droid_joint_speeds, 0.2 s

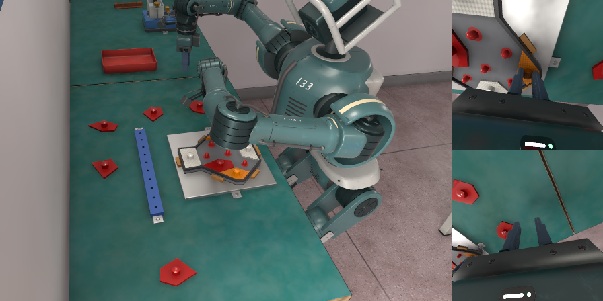R joints 137 87 -121 122 -79 103 -125, 329 -383 108, -1 0 -100, -34 -94 0, 30. L joints 101 0 -96 101 -71 82 91, 288 -86 43, -17 2 -99, -13 -99 0, 18. Torso joints 253. Base. Camera 588 813 762, -26 -72 -64, -96 28 8

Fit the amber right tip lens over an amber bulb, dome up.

[0.00, 0.00, 0.00, 0.00, 0.00, 0.00, 0.00, 0.72, -0.01, 0.00, -0.01, -0.01, -0.01, 0.00, -0.01, 0.70, 0.000, 0.000, 0.000, 0.00]
